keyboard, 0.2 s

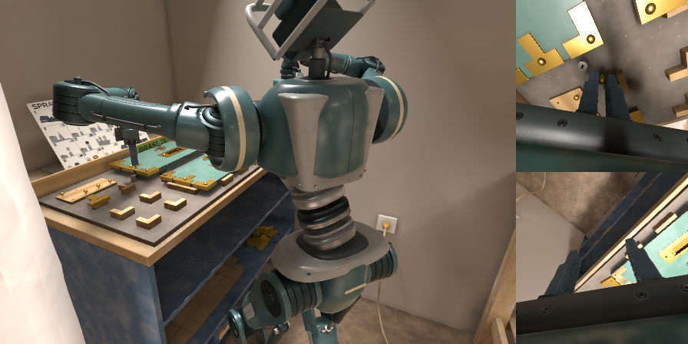R 109 233 1079, 1 100 0, -89 0 -45, 60. L -414 359 956, -1 100 -1, 41 0 -91, 11. Base. Camera 461, 0 39 92, 100 1 0

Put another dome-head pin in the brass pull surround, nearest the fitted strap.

L> d49 w17 e3 x11
